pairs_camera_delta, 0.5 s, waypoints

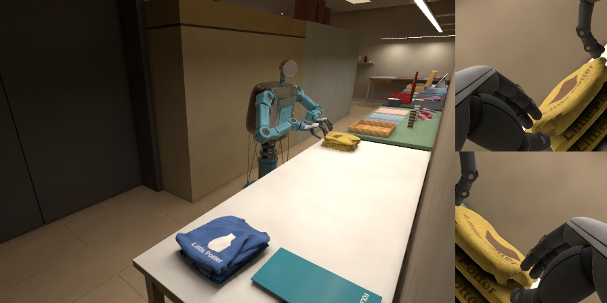R 669 -112 1856, 65 76 6, 70 -56 -44, 24, tips 15 27 124, 21 66 125, 5 66 125. L 759 -157 1977, 33 89 -30, -35 41 84, 17, tips 15 -32 125, 21 -65 126, 4 -64 125. Base. Camera 1413, -1 -94 -34

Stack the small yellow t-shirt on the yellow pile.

R: position x=-2 y=-51 z=-47 rotation rx=+7.7 ry=-8.5 rz=+23.7 grip=+1 thumb thumb_x=+0 thumb_y=+0 thumb_z=+0 index index_x=+0 index_y=-1 index_z=+0 middle middle_x=+0 middle_y=+0 middle_z=+0 | L: position x=+31 y=-61 z=-20 rotation rx=+23.3 ry=-4.7 rz=+11.8 grip=+7 thumb thumb_x=+0 thumb_y=+5 thumb_z=+0 index index_x=+0 index_y=-1 index_z=+0 middle middle_x=+0 middle_y=-2 middle_z=+0
